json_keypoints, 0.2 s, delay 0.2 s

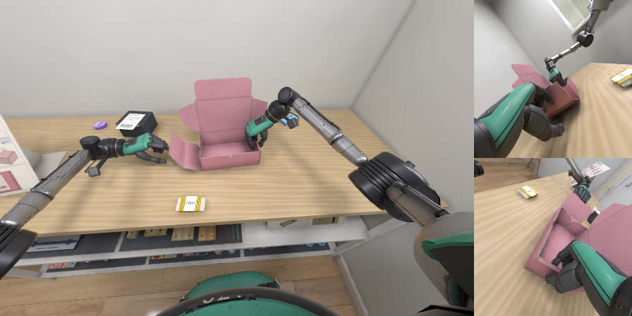R 558 -155 46, 0 -4 -100, 3 100 -4, 0, tips 15 33 124, 17 51 123, 7 45 62, -10 43 56, -22 42 51. L 544 180 56, 5 -69 -72, -5 72 -69, 29, tips 15 -16 125, 15 -77 125, 6 -44 75, -10 -40 66, -21 -39 60. Base. Head -8 43. Camera 114 -12 488, 66 -11 -74, -14 -99 1
{"right": {"points": [557.6, -149.9, 165.4, 557.7, -164.7, 45.9, 558.2, -144.6, 45.1], "thumb": [14.8, 32.9, 124.1], "index": [17.2, 50.6, 122.7], "middle": [6.6, 45.4, 62.0], "ring": [-10.1, 43.1, 55.9], "little": [-22.3, 42.2, 50.8]}, "left": {"points": [538.6, 262.9, 142.5, 543.3, 198.0, 38.6, 545.6, 162.5, 72.7], "thumb": [15.1, -16.3, 124.5], "index": [15.0, -77.5, 125.3], "middle": [6.1, -43.6, 74.7], "ring": [-9.9, -40.0, 66.4], "little": [-20.7, -38.7, 59.8]}, "base": [0.0, 0.0, 0.000], "head": [-0.145, 0.754]}

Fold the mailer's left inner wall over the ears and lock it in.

{"right": {"points": [559.5, -149.9, 154.2, 558.5, -164.4, 34.6, 559.0, -144.4, 33.9], "thumb": [18.5, 65.0, 110.1], "index": [21.6, 28.6, 110.6], "middle": [6.8, 44.7, 63.1], "ring": [-10.3, 42.7, 56.0], "little": [-21.9, 42.3, 50.8]}, "left": {"points": [541.5, 222.7, 167.1, 546.2, 158.2, 63.0, 548.6, 122.4, 97.1], "thumb": [15.2, -16.6, 124.5], "index": [15.0, -77.6, 125.3], "middle": [6.1, -43.0, 74.2], "ring": [-9.2, -40.1, 65.9], "little": [-21.1, -38.7, 59.9]}, "head": [-0.144, 0.753]}
